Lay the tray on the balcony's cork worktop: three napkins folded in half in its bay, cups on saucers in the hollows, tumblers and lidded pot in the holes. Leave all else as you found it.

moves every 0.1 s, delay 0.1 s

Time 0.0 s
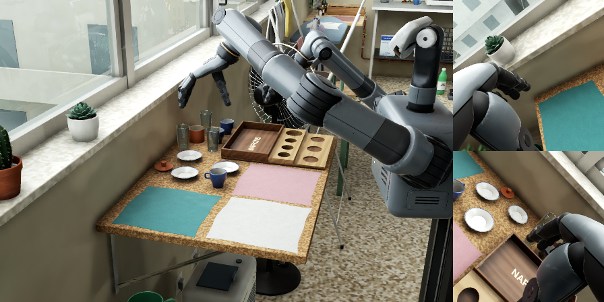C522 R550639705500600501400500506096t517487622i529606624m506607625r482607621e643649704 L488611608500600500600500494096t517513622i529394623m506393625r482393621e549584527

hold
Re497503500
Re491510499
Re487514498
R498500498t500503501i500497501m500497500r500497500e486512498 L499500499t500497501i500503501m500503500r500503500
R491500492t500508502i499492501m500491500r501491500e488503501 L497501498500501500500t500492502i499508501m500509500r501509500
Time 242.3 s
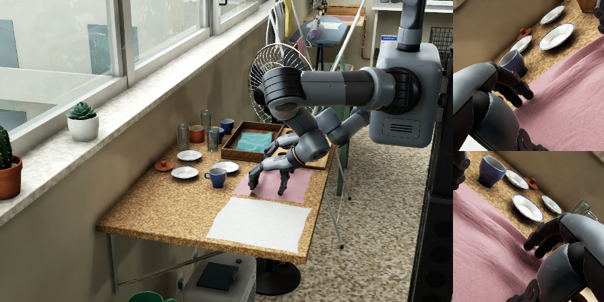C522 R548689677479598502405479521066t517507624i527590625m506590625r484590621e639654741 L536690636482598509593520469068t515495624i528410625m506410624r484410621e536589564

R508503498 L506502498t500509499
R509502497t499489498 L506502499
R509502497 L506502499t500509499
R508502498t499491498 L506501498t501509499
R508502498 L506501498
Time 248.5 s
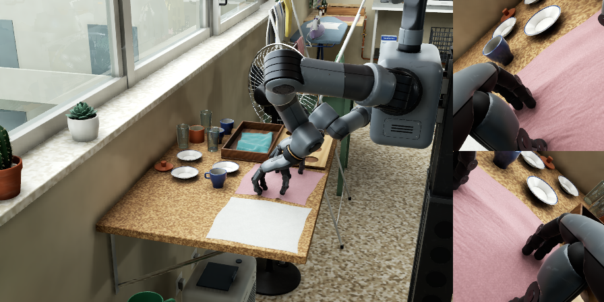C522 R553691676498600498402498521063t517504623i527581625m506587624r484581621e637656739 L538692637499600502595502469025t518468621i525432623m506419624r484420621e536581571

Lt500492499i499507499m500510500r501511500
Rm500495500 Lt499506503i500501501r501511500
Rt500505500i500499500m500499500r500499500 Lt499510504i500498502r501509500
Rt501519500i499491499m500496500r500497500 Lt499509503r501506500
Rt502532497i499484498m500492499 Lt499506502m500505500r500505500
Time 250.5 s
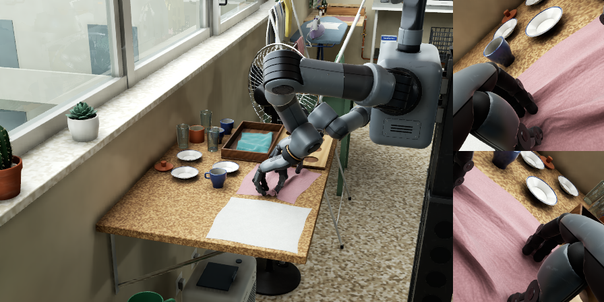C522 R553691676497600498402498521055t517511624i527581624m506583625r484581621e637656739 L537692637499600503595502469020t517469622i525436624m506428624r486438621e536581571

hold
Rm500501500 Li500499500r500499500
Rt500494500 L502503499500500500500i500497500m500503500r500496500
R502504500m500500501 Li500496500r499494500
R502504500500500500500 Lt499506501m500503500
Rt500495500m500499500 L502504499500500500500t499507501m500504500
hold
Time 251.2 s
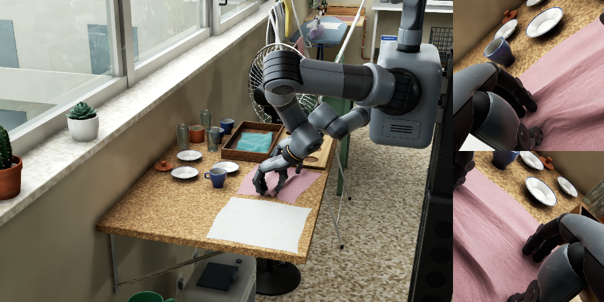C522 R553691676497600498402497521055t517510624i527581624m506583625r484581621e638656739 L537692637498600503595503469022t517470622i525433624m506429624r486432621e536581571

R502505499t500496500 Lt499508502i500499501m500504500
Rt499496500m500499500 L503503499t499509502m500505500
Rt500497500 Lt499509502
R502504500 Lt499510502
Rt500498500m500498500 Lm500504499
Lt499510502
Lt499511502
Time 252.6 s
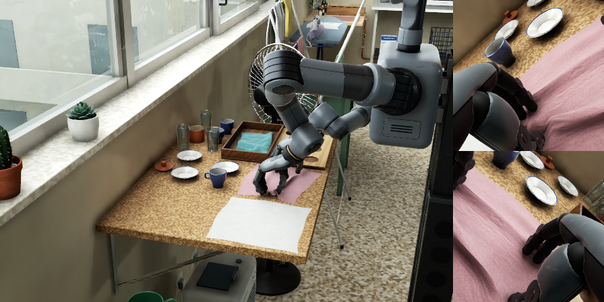C522 R553691676498600498402498521052t517512624i527581624m506580624r484581621e638656739 L537692637498600503595503469028t517476624i525432625m506432625r486432621e536581571

Rt500499500
R501505500
R501505500501500501500 Lt499509502
Rt500499500
Lt499509501
L502504499
Lt499509501
Lt499508501
Rt500500499
hold
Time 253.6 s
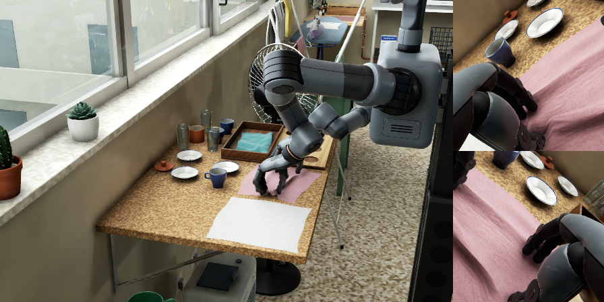C522 R553691676497600498402498521052t517512624i527581624m506581624r484581621e638656739 L537692637498600503595503469027t517476624i525432625m506432625r486432621e536581571

Lt499508500
Lt499507500
Rt500500501 Lt500499499i500503499m500501499r500505500
R501503500 L502503499t501490498i499507498m500503499r501507500
Rm500501501 L501502499t502482496i499511497m500505498
R500503500 L500502500500500501500t503475492i499513496m500507498
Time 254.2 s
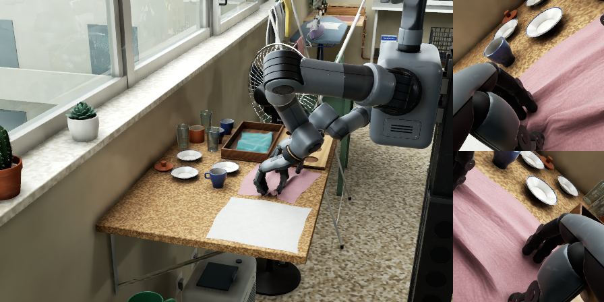C522 R553691676497600498402498521052t517513623i527581624m506581624r484581621e638656739 L538692637498600503595502469021t517472623i525436624m506434624r486437621e536581571

Lt502481493
Lt500493498i500504500r500502500
R500502501 L500501500t500501501i500501501m500500501r500502500
Lt499504502i500500501r500503500
R500503500m500500499 Lt499505502m500500501r500503500
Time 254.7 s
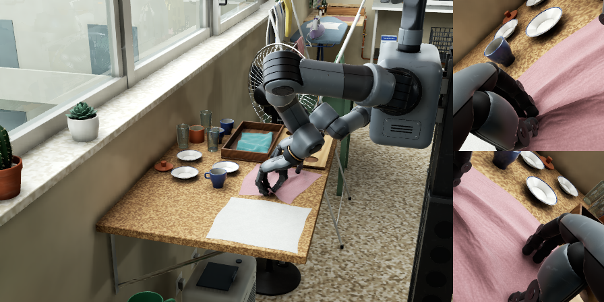C522 R553691676497600498402498521052t517513624i527581624m506581625r484581621e638656739 L538692637497600503595504469000t518458619i524442623m506439623r486440621e536582571

Rt501500500 L499502500t499505503i500499501r500503500
Lt500505502i500498501
L500502499
R500502500 Lt500504501m500500501r500501500
Rm500500501 Lr500501500
L500502500t500505502
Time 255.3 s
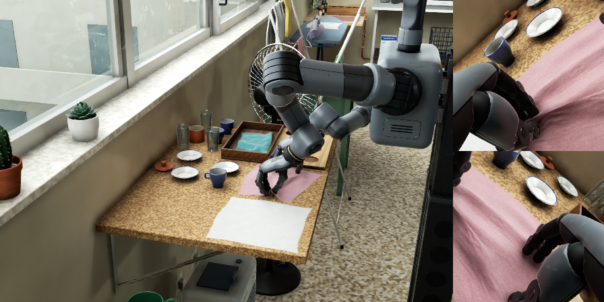C522 R553691676497600498402498521052t517512623i527581624m506581625r484581621e638656739 L538692637497600503595504469005t517462622i525441624m506440624r487444621e536582571

hold
Rt500500501
Lr500501500
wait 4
Rt500499499
hold
hold
L501502499t500503501
Lt501495498i500505498m500502499
R500503500 Lt502484493i499511496m500506498
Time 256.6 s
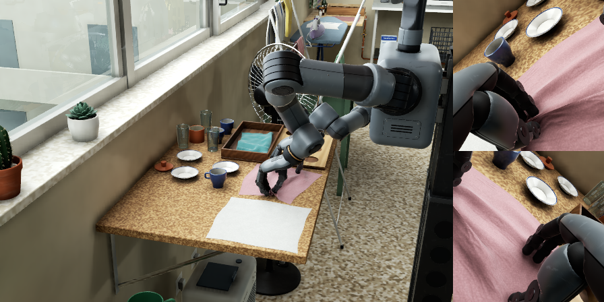C522 R553691676497600498402498521052t517512623i527581624m506581625r484581621e638656739 L538692637497600503595504469005t517462622i525441624m506440624r487445621e536581571

R500503500500500499500t501500500 Lt503474487i499517493m500509496
Rm500500499 L500502500
hold
hold
Lt503477489m500509497r500501500
R500503500m500500501 Li499515494
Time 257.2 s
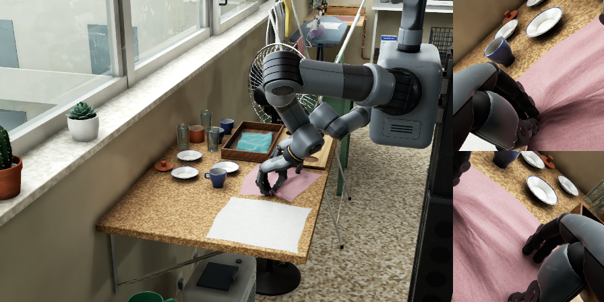C522 R553691676498600498402498521052t517512623i527581624m506581624r484581621e637656739 L538692637497600503595504469000t517458621i524444623m506441624r487446621e536582571

hold
L500503500t503476489
Rt500500501 Lt504476488i499516493m500510496r500501500
L500502499
hold
hold
hold
hold
Rt501500500m500501500
hold
hold
hold
hold
R500503500
hold
R500502500
hold
hold
R500503500t500500499
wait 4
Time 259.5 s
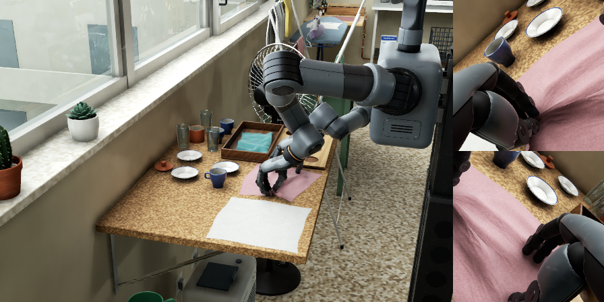C522 R553691676498600498402498521052t517512623i527581624m506581625r484581621e637656739 L538692637497600503595504469000t517458621i524444623m506441624r487447621e536582571

hold
hold
Rt500501501
hold
R500503500
hold
Rt501500500
hold
hold
R499500500
hold
hold
Rt499500500
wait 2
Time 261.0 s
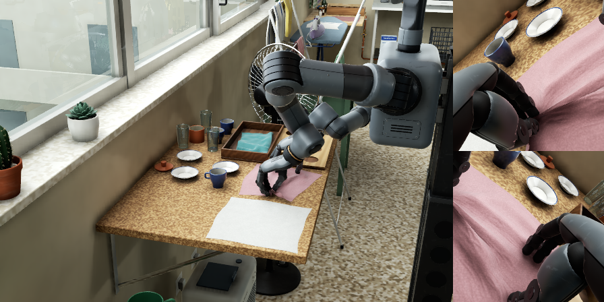C522 R553691676498600498402498521052t517513624i527581624m506582625r484581621e637656739 L538692637497600503595504469000t517458621i524444623m506441624r487447621e536582571

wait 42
Rt501500500
hold
hold
hold
hold
Rt499500500
hold
hold
hold
hold
hold
hold
hold
hold
hold
R500501500t500495500i500504500m500504500r500504500
Rt500494500
R500502501t500494500r500504500
Rt500495500m500502500
Rm500502500
Rt500495500m500502500
Rm500502500
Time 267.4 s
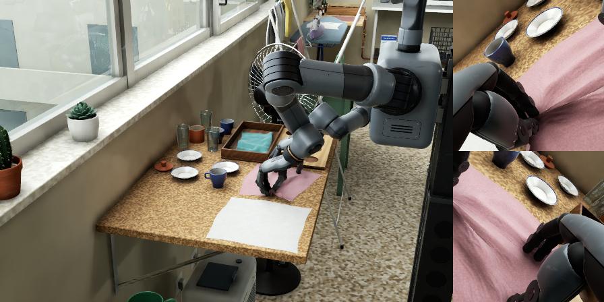C522 R553691676498600498402498521060t517509624i527585624m506585624r484585621e637656739 L538692637497600503595504469000t517458621i524444623m506441624r487447621e536582571

hold
hold
Rt499496499
hold
hold
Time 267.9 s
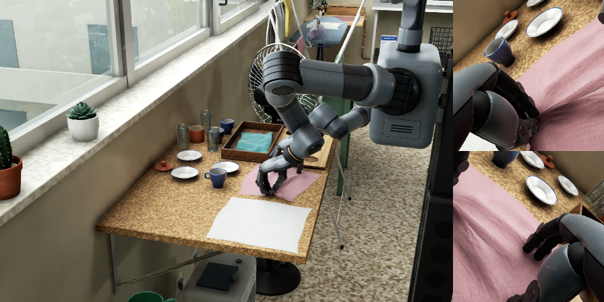C522 R553691676498600498402498521063t517506623i527585624m506586624r484585621e637656739 L538692637497600503595504469000t517458621i524444623m506441624r487447621e536582571

R500502500t499500500
R500503500t500503501
hold
R500504500t500504501m500500501
Ri500499500r500498500
Rt501507500i500496500m500498500r501494500
R500503500t501512500i499493500m500497500
Rt501517499i499492500m500496500
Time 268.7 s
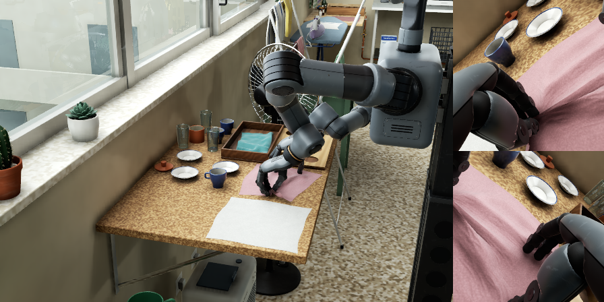C522 R553691676498600498402498521062t517506624i527583624m506586624r484582621e638656739 L538692637497600503595504469000t517458621i524444623m506441624r487447621e536582571

Rt501515499m500495500r500498500
Rt501510499m500495500r500497500
Ri500498500m500494500r500495500
Rt500502500m500494500r500494500
Rt500501500
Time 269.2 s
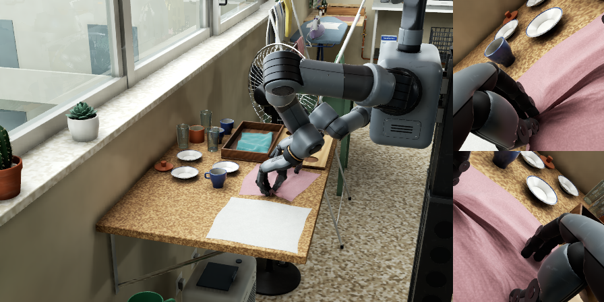C522 R553691676498600498402498521046t517517623i526576624m506584625r485577621e638656739 L538692637497600503595504469000t517458621i524444623m506441624r487447621e536582571

Rt500500501m500495500r500497500
Rr500498500
Rt500507499i500496499m500494499
R500504500500500501500t501519496i499489498m500492498r500498500
Rt502530492i499483497m500489498r500498500
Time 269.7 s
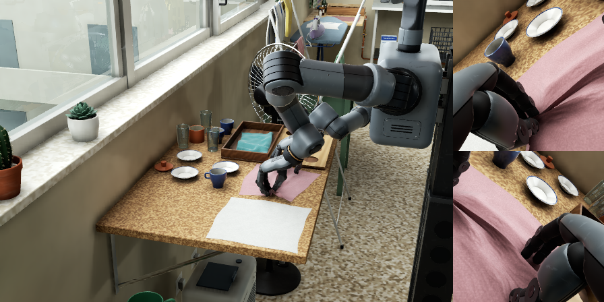C522 R553691676498600498402498521041t517518623i526573624m506577624r485572621e638656739 L538692637497600503595504469000t517458621i524444623m506441624r487447621e536582571

R499503501t503533490i499484496m500490498r500497500
Rt503524492i499487497m500490499r500495500 L500503500
R500501500500500501500i499490498m500490499r501493500
R500502500t501510497i499489497m500492499r501493500
R500503500501500501500t502512495i499487496m500492498r501493500
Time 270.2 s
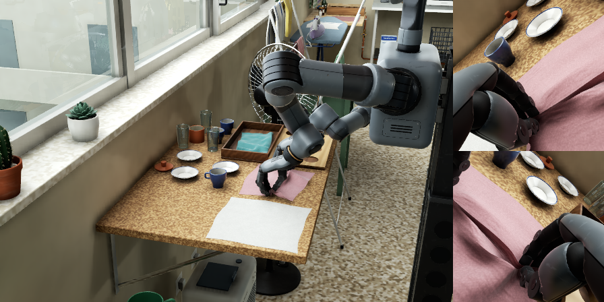C522 R553692676496600498402497521000t518545617i525559622m506564623r486565621e638656739 L538692637497600503595504469000t517458621i524444623m506441624r487447621e536582571

Rt502514494i499486495m500493498r501494500
Rm500493499
R500504500500500500500t502515494i499485495r500497500
Rt502515493i499484494m500493498r500497500
Rt502516493i499483494r500497500
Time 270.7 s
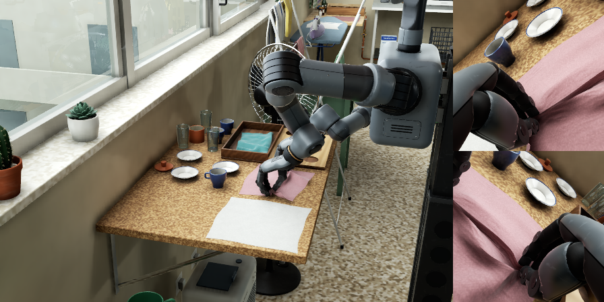C522 R553692676494600499402495521000t518546618i525559623m506559623r486558621e639656739 L538692637497600503595504469000t517458621i524444623m506441624r487447621e536582571

R500503501t502517492i499482493m500493497r500497500
Rm500493498
Rm500493498r500498500
Rt502518492i498481493
Rm500493497
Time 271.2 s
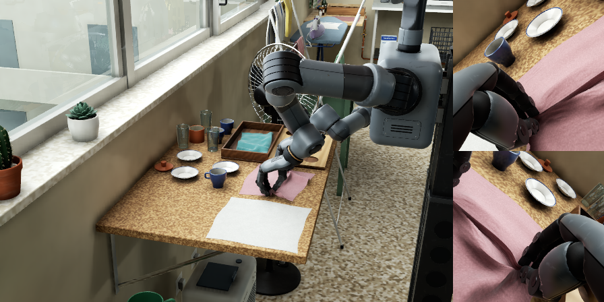C522 R553691676494600499402495521000t518546619i525559624m506557623r487554621e639656739 L538692637497600503595504469000t517458621i524444623m506441624r487447621e536582571

Rt503518491r500499500
Rt503519490i498480492m500492497r500498500
hold
R501504501m500492497
R501503501t503520490i498479492m500492497r500499500
Ri498479491r500499500
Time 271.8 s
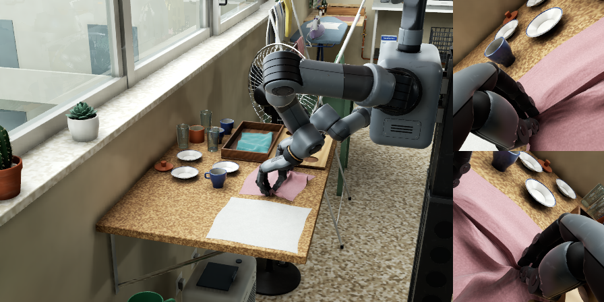C522 R553691676494600499402495521000t518546620i524558625m506556624r487552621e639656739 L538692637497600503595504469000t517458621i524444623m506441624r487447621e536582571

Rm500492496
Rt503521489i498479491m500491496r500499500
Rr500499500
hold
Rt503522489
hold
R500502501i498478491 L500500500
R500498502500501499500r500499500 L500496500
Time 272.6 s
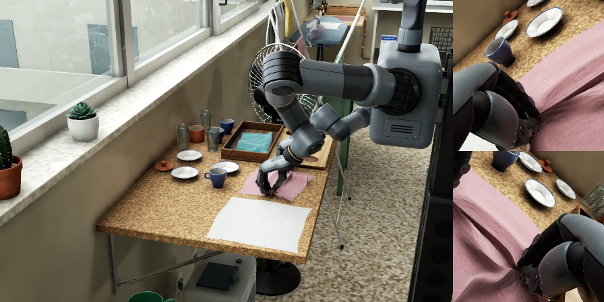C522 R553691676494600499402495521000t518546620i524558625m506555624r487550621e639656739 L538692637497600503595504469000t517458621i524444623m506441624r487447621e536581571

R500492502500501498500m500491496 L500490500t504476488
R499485501t503523488i498478490 L500484501500501499500
R498481501500500499500i498478490m500491496r500499500 L500482501
R497482501 L499482500500500499500
R496482501 L499482500
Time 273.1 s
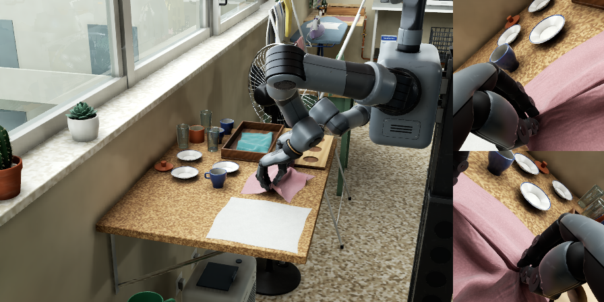C522 R553685677497600499403497522000t517546620i524556626m506555624r487549621e636656739 L538685637498600503595503468000t517458621i524444623m506441624r487447621e538575568

R496482501500500499500r500499500 L499482500
R496482501e489498501 L499482500
R496482501i498478490e488497502 L499482500500500499500
R497482501500500499500 L499483500
R497482501 L499483500t504476488i499517493m500508497r500501500
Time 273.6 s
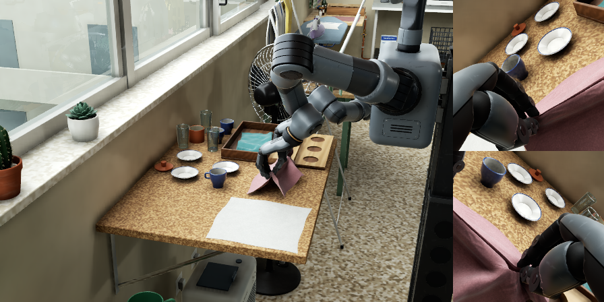C522 R551676677497600498402498522000t517546620i524556626m506555624r487548621e631655739 L537676637499600503595502468000t517457621i524444624m506443623r487447621e542569564

R496482502 L499482501
R497482502 L499482501500500499500
R497482502e493507490 L499482502m500509496
R497483501e496514481 L499482502i499518493r500501500
R497483502500500499500e495515478 L499483502
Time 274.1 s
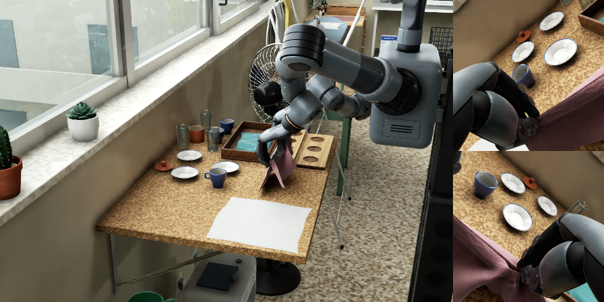C522 R549665678498600498402499522000t517546620i524556626m506555624r487548621e626658735 L537666638500600503595501468000t516457621i524444624m506443624r487448621e547562559

R497482502e493512480 L499483502499500499500
R497484502e491509483 L499484502t505475487m500509496
R497486502500500500500e491506487 L499485502i499518492
R497488502e492503491 L499488502
R498491501e493501495 L499492502r500501500
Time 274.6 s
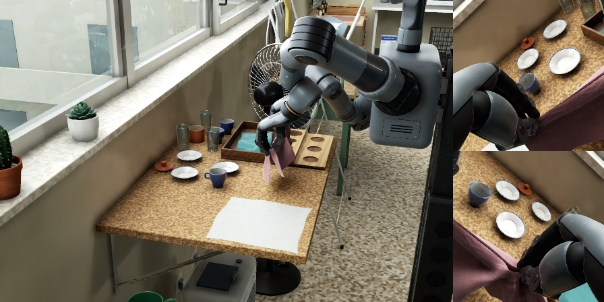C522 R547657679500600498402500522000t517546620i524556625m506555624r487548621e622663726 L536657639501600502595500468000t516457621i524445624m506444624r487449621e551558556

R499495501 L500496501
hold
hold
hold
hold
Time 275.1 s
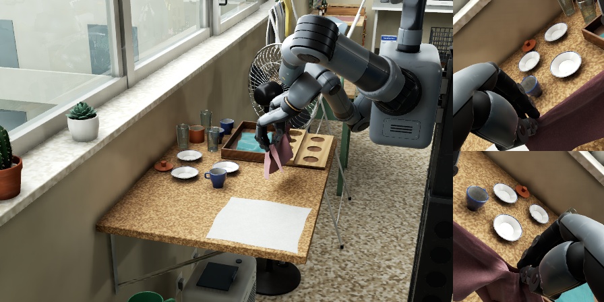C522 R547655679499600498402500522000t517546620i524556625m506555624r487548621e621663726 L536656639501600502595500468000t516457621i524445624m506444624r487450621e551558556

hold
hold
hold
hold
hold
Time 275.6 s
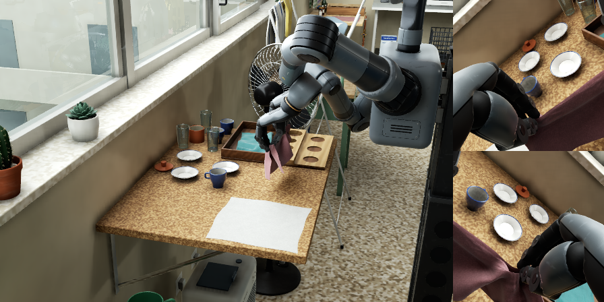C522 R547655679499600498402500522000t517546620i524556625m506555624r487548621e621663726 L536656639501600502595500468000t516457621i524445624m506444624r487450621e551558556

hold
hold
hold
hold
hold
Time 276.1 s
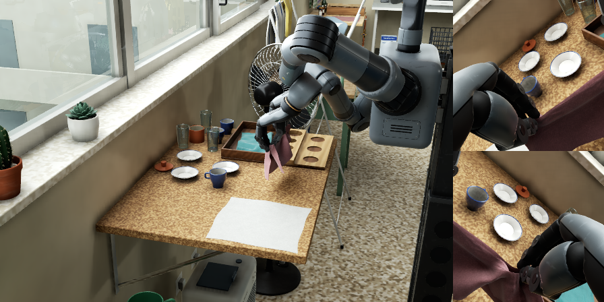C522 R547655679499600498402500522000t517546620i524556625m506555624r487548621e621663726 L536656639501600502595500468000t516457621i524445624m506444624r487450621e551558556

hold
hold
hold
R499500505 L499499505
R498499511e505502499 L498499510
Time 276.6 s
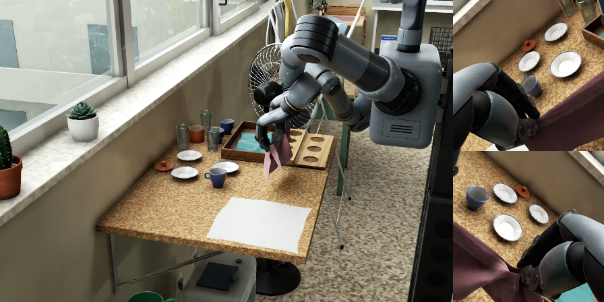C522 R547655679499600498402500522000t517546620i524556625m506555624r487548621e621663726 L536656639501600502595500468000t516457621i524445624m506444624r487450621e551558557

R497498517e508503499 L497499517
R497498521e508501501 L496498522
R497498523 L496498524
R497498523500500500500 L497498524e493497524
R498498523 L498498523e494497524
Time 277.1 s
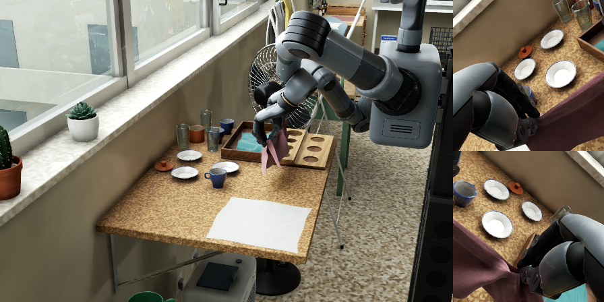C522 R545654690500600498402500522000t517546620i524556625m506555624r487548621e625663727 L534655650501600502595499468000t516457621i524445624m506444624r487450621e547557568

R499498523 L499498523501500500500e495499523
R499498522 L500499522
R500499522 L500499522
R501499522500500500500 L501499522
R502499522 L502499522
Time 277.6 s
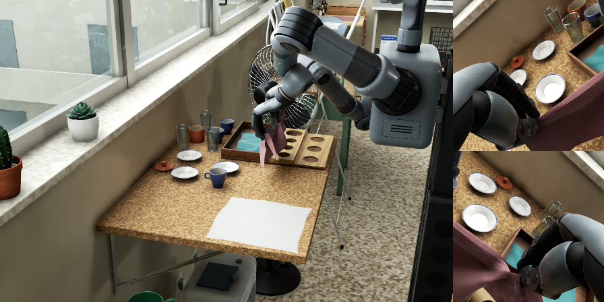C522 R544653701500600498402500522000t517546620i524556625m506555624r487548621e629662730 L533654661501600502595499468000t516457621i524445624m506444624r487450621e544557578

R503500522 L503499522
R504500522 L504499522
R505500521 L505500521
R506499521 L506500521
R507500522 L508500522
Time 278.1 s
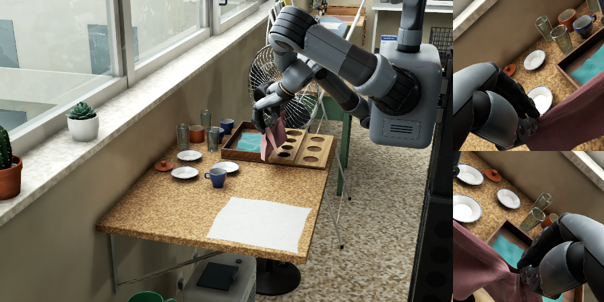C522 R546653714500600497402500521000t517546620i524556625m506555624r487548621e637662732 L535654674501600502595500468000t516457621i524445624m506444624r487450621e543559592

R508500523 L509500523
R509501524 L509500523
R509501524 L510501523
R509501523 L510501523
R510501523 L510501523
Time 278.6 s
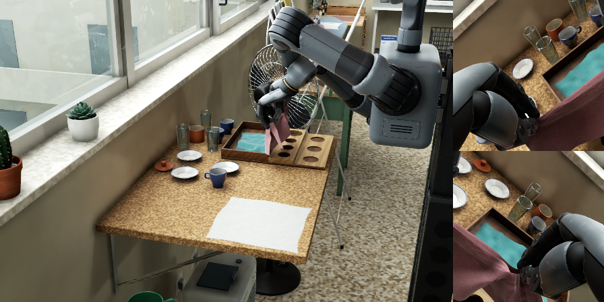C522 R551653726500600498402500521000t517546620i524556625m506555624r487548621e645661732 L540654687501600503595500468000t516457621i524445624m506444624r487450621e543561604

R510502522 L510502522
R509502521 L510502521
R508502519 L509502519
R508502518500500500500 L509502518
R508503516 L508503516
